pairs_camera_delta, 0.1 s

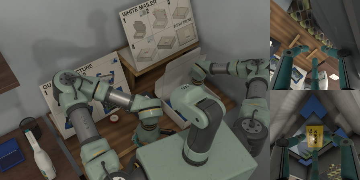R 310 58 1493, 0 67 75, 77 48 -43, 61, tips 0 -38 147, 34 19 147, -33 19 147. L 50 222 1098, 0 67 74, 32 70 -63, 39, tips 0 27 146, 24 -14 147, -24 -14 147. Base. Camera 2056, 0 -67 -75

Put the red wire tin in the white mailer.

R: position x=-1 y=-16 z=-19 grip=-1 thumb thumb_x=+0 thumb_y=+0 thumb_z=+0 index index_x=-1 index_y=-1 index_z=+0 middle middle_x=+0 middle_y=+0 middle_z=+0 | L: position x=+0 y=+0 z=+0 grip=+1 index index_x=+0 index_y=+0 index_z=+0 middle middle_x=-1 middle_y=+0 middle_z=+0 | base forward=+0 left=+0 turn_left=+0.0
